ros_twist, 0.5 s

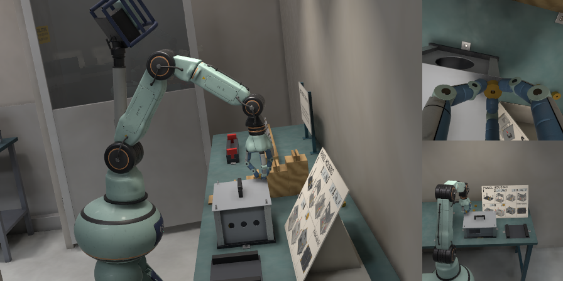R 472 -84 1013, 0 0 -100, 95 -30 0, 19, tips 0 -17 146, 15 9 146, -15 8 146. Base. Camera 454 -1988 1636, -7 97 -24, 99 4 -13

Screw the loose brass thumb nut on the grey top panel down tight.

twist: {linear: {x: -0.001, y: -0.002, z: 0.000}, angular: {x: -0.01, y: 0.01, z: -2.10}}
gripper: {position: 0.004}
thumb: {thumb_x: 0.000, thumb_y: 0.000, thumb_z: 0.000}
index: {index_x: 0.000, index_y: 0.000, index_z: 0.000}
middle: {middle_x: 0.000, middle_y: 0.000, middle_z: 0.000}
cmd_vel: {linear: {x: 0.000, y: 0.000}, angular: {z: 0.000}}
